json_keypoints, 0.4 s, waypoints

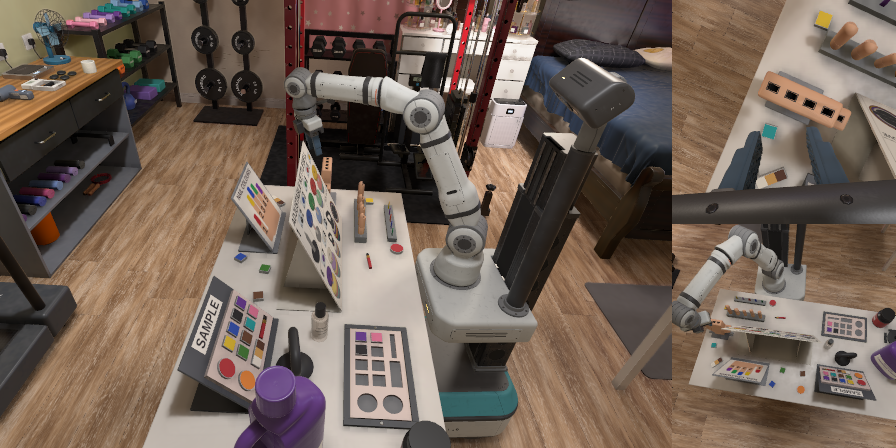R 527 -253 1003, -23 -9 -97, -41 91 2, 40. Camera 554 981 1607, -7 -80 -59, -100 5 5
{"arm": {"points": [554.5, -242.3, 1119.6, 539.1, -280.3, 1002.9, 514.2, -225.3, 1003.9]}}

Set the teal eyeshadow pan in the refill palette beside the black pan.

{"arm": {"points": [590.3, -278.8, 1031.1, 566.9, -311.7, 914.1, 560.3, -251.7, 914.2]}}
